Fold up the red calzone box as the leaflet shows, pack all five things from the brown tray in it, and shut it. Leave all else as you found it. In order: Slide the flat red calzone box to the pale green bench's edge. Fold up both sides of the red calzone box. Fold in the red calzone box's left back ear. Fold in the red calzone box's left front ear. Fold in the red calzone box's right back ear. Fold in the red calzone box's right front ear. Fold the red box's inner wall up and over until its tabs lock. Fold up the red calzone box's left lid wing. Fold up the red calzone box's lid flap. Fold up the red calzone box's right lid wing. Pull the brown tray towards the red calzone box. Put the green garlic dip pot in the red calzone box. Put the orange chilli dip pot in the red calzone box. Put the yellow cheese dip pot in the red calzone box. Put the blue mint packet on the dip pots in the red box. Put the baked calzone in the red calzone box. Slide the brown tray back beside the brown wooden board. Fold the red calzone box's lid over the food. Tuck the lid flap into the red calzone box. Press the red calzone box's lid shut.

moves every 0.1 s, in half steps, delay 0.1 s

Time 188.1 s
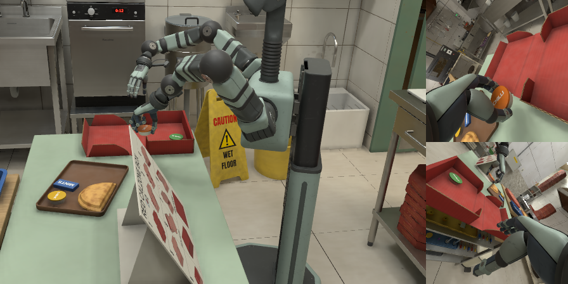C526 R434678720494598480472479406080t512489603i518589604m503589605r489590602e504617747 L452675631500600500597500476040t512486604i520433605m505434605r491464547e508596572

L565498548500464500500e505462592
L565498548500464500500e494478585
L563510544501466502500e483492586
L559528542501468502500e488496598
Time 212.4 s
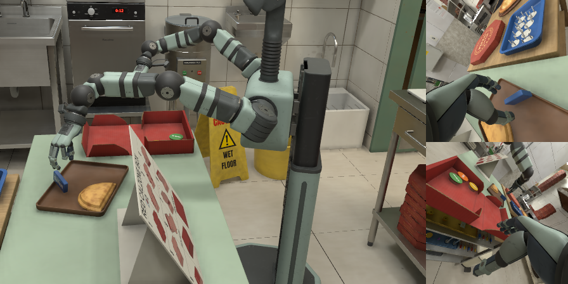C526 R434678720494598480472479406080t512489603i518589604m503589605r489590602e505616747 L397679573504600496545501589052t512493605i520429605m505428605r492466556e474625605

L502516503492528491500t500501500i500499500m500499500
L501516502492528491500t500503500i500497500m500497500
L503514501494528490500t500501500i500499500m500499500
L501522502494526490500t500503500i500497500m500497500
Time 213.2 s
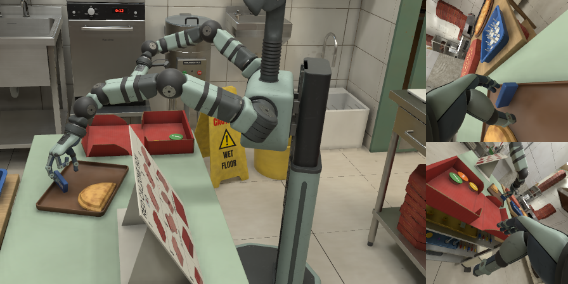C526 R434678720494598480472479406080t512489603i518589604m503589605r489590602e505616747 L396689574515598484574500567061t512497605i520424605m505424605r492466556e475623601

L515506510
L519498512498500501500
L520498514
L520498514
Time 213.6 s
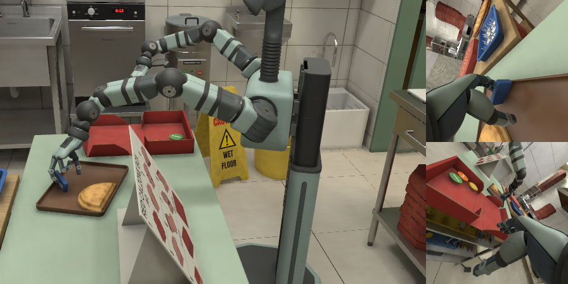C526 R434678720494598480472479406080t512489603i518589604m503589605r489590602e505616747 L398691576515597483575500567061t512497605i520424605m505424605r492466556e476621601

L518498510m500501500
L511486503504500502500t500498500i500501500m500502500
L500468493507500505500t500501500i500499500m500501500
L494460485512500509500t500498500i500503500m500502500
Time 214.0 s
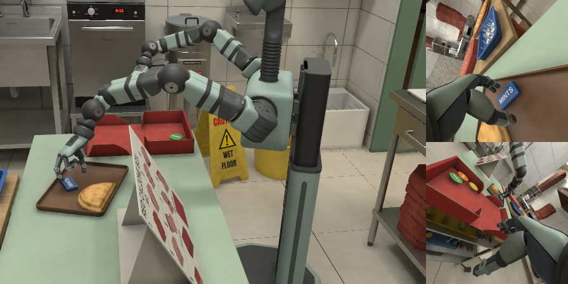C526 R434678720494598480472479406080t512489603i518589604m503589605r489590602e504616747 L401689578513598484575500566060t512497605i520424605m505425605r492466556e478616599

L492468482514500512500t500496500i500502500m500502500r500500499
L494482485511500510500t501491500i500505500m500504500r500500498
Lt500500499i500501500m500501500r499500500
Lt500501500r500500501
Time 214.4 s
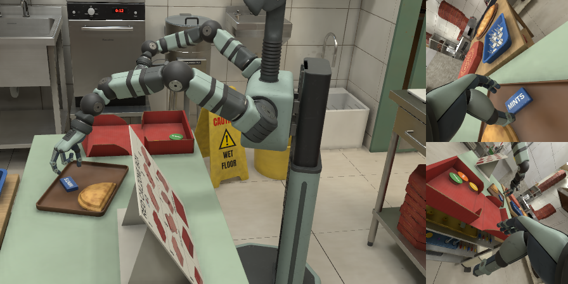C526 R434678720494598480472479406080t512489603i518589604m503589605r489590602e504616747 L399684575507599492575500567055t513494605i520426605m505427605r492466555e481614594

Lr500500501
Lm500499500
hold
L502498499
hold
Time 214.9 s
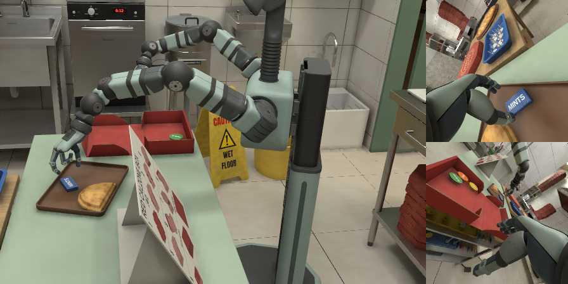C526 R434678720494598480472479406080t512489603i518589604m503589605r489590602e504616747 L398684575507599492575500567055t513495605i520427605m505427605r492466556e480614594

hold
L503504498505512504500m500501500
L503510498509522507500t500499500i500501500
L504512495511526507500t500494500i500503500m500503500r500500499
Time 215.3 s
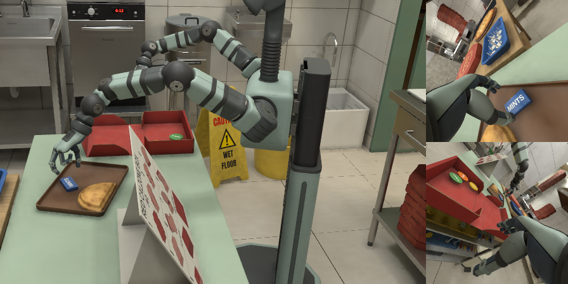C526 R434678720494598480472479406080t512489603i518589604m503589605r489590602e504616747 L398685575505600494578500562055t513495605i520427605m505427605r492466556e481613592

L505516497511524507500t500498500r500501500
L503532498509516507500t500497500r500500499
L503546501504506502500t500493500i500504500m500505500r500500498
L501546502t500500499i500501500m500501500r500499500
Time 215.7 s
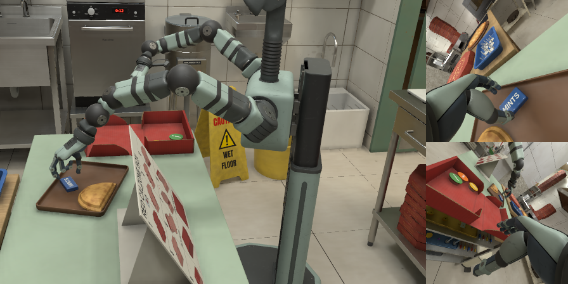C526 R434678720494598480472479406080t512489603i518589604m503589605r489590602e504616747 L398690575500600500586500551049t513491605i520429605m505429605r492466555e485612582

L501534502t500496500i500503500m500503500
L503522501t500501500i500501500r500500502
L503516498t500497500i500502500r500500501
L503508498t500501500i500501500
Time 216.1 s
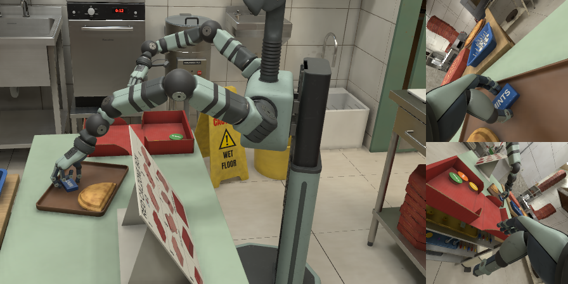C526 R434678720494598480472479406080t512489603i518589604m503589605r489590602e505616747 L398698575500600500586500551043t513488605i520432605m505433605r492466556e482616581

hold
Lt500499500i500502500m500501500
Lt500495500i500505500m500505500
hold
Li500505500m500505500
Lt500496500i500505500m500504500
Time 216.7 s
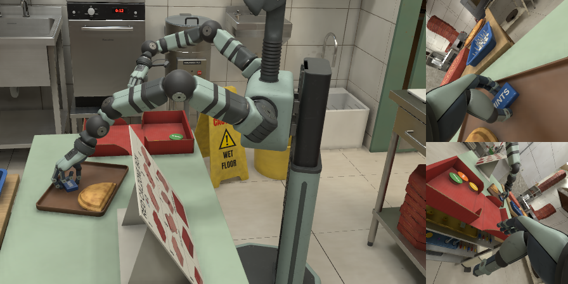C526 R434678720494598480472479406080t512489603i518589604m503589605r489590602e504617747 L398698575500600500586500551037t513485605i520436606m505436605r492466556e482616581

Li500503500m500501500
Lt500491498i499504499m500503499r500500498
L503502501t501487497i499506498m500504498
L503500501m500505498r500500497
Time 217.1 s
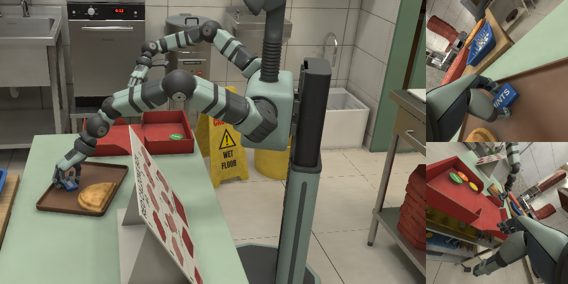C526 R434678720494598480472479406080t512489603i518589604m503589605r489590602e504617747 L398698575500600500586500551033t513483604i520438605m505438605r492466555e482616581

L503494501t501487498i499507499m500507499
L502482499t501488498r500500498
L502456499r500500498
L504430500i500507499m500506498r500500498
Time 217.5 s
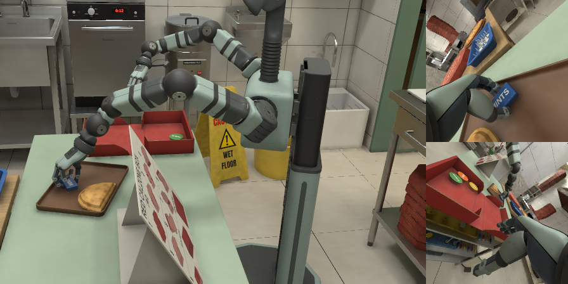C526 R434678720494598480472479406080t512489603i518589604m503589605r489590602e504617747 L398696575500600500586500551031t513483604i519438605m505439605r492466552e483616581

L504408500
L503404501r500500498
L503436501
L503476501
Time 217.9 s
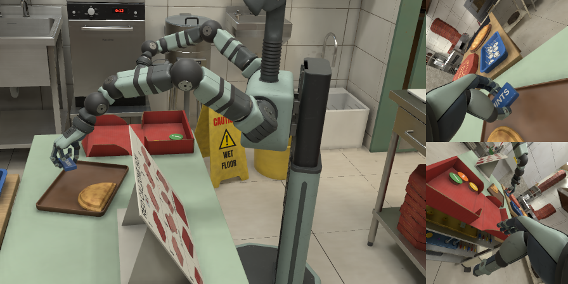C526 R434678720494598480472479406080t512489603i518589604m503589605r489590602e505616747 L398678575500600500586500551031t513483604i520439605m505439605r492466550e487608583

Lr500499498
hold
hold
hold
L524498521500514500500r500499499e514494480
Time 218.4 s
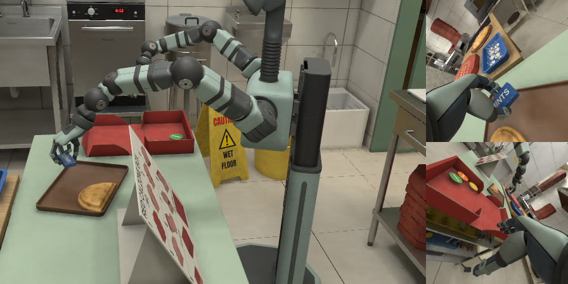C526 R434678720494598480472479406080t512489603i518589604m503589605r489590602e504616747 L398677575500600500586500551031t513483604i520439605m505439605r492465548e488607584

L542498540500530500500e531480466
L551496547500536500500
L550498550500538500500
L549500552500538500500
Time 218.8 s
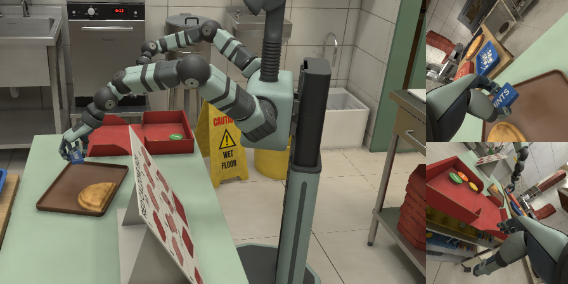C526 R434678720494598480472479406080t512489603i518589604m503589605r489590602e504616747 L405677582500600500593500536031t513483604i520439605m505439605r492464547e494604578

L549500552500536500500
L550498550500536500500
L552498549500538500500
L552498549502536499500
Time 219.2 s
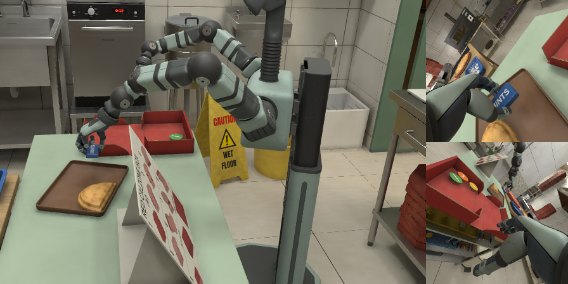C526 R434678720494598480472479406080t512489603i518589604m503589605r489590602e504616747 L415677593500600499600500509031t513483604i520439605m505439605r492464547e501600572

L550498550502536499500
L550498550500538500500
L550500550500538500500
L550500550500536500500
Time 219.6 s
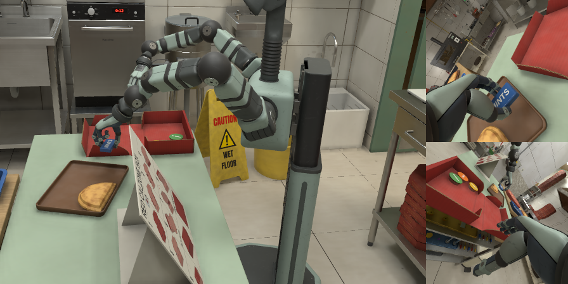C526 R434678720494598480472479406080t512489603i518589604m503589605r489590602e504616747 L425677604499600500598501481031t513483604i520439605m505439605r492464547e507599568

L550498550499536498500
L548498551501536497500
L548498551502536499500
L549500548500536500500
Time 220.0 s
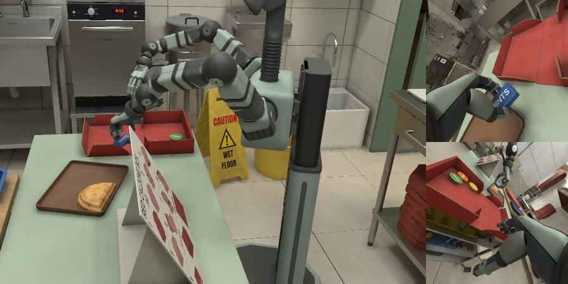C526 R434678720494598480472479406080t512489603i518589604m503589605r489590602e504617747 L435677615500600500590500456031t513483604i520439605m505439605r492464547e510598566

L550500550500538500500
L550498550500536500500
L550498550500536500500e497504499
L550498550500536500500t502487497
